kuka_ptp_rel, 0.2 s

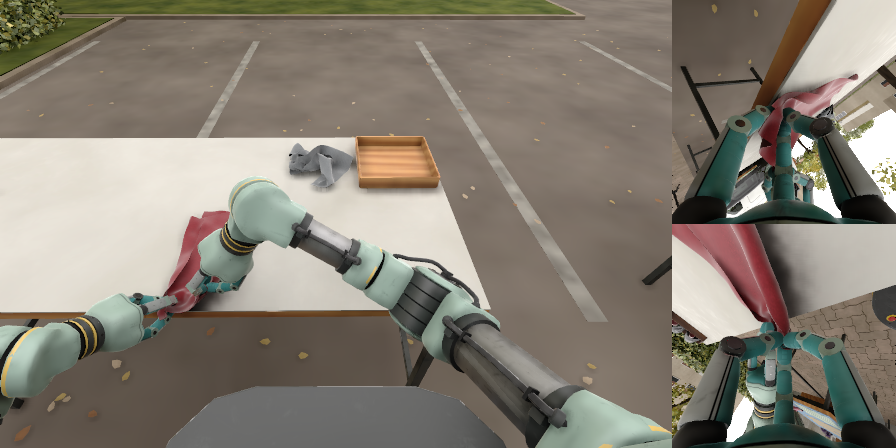R joints 55 -9 -60 84 87 -98 -100, 442 245 896, 0 56 -83, -91 -34 -23, 2, tips 0 -9 144, 6 4 144, -8 5 145. L joints -17 55 2 130 -154 59 71, 432 337 844, 72 -25 -65, 51 83 24, 0, tips 0 4 148, 9 -8 149, -6 -4 148. Torso joints 359. Base. Head 0 45. Camera 106 3 1396, 71 0 -71, 0 -100 0

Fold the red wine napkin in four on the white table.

R: PTP_REL {A1 0.11, A2 -0.04, A3 0.08, A4 -0.24, A5 0.07, A6 0.04, A7 -0.18}
R: GRIP(0.0)
L: PTP_REL {A1 0.38, A2 0.51, A3 0.30, A4 0.45, A5 0.25, A6 0.73, A7 0.23}
L: GRIP(11.7)
